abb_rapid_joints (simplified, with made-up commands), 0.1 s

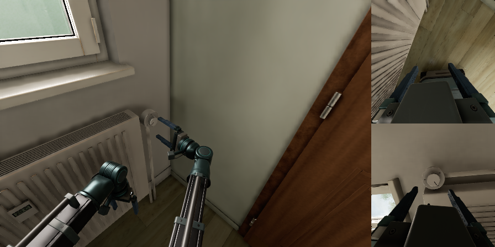R joints 4 103 116 90 -62 10, 794 -8 752, 53 85 0, -15 10 -98, 80. L joints -12 50 50 0 -90 12, 541 68 513, 0 0 -100, 0 -100 0, 80. Torso joints 263. Camera 251 -192 1207, 79 10 -60, 17 -98 5
T_ROB_R: MoveAbsJ [3.7,102.7,115.6,90.3,-61.7,10.0], v10, fine, tool0;
T_ROB_R: g_MoveTo 80.0;
T_ROB_L: MoveAbsJ [-11.7,50.4,50.4,-0.1,-90.0,11.7], v10, fine, tool0;
T_ROB_L: g_MoveTo 80.0;
Set_torso [262.8];

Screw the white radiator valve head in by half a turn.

T_ROB_R: MoveAbsJ [3.7,102.7,115.6,90.1,-61.7,10.1], v40, fine, tool0;
Set_torso [260.1];
